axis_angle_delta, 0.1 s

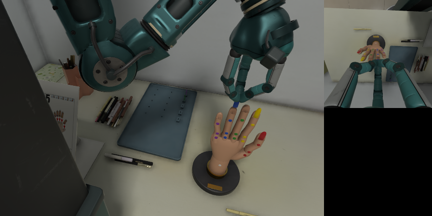R 188 -283 306, -5 0 -100, 45 89 -2, 0, tips 0 -6 151, 5 3 151, -7 4 152. Base. Camera -163 -214 553, 72 19 -67, 28 -96 3

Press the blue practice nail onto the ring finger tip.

position: 0.0 0.0 -0.6; rotation: 0.55 -0.83 0.03 0.2; gripper: 2.1; thumb: -0.1 1.7 -1.1; index: -2.5 -1.0 -1.8; middle: 2.8 -1.6 -2.3
base: 0.0 0.0 0.0
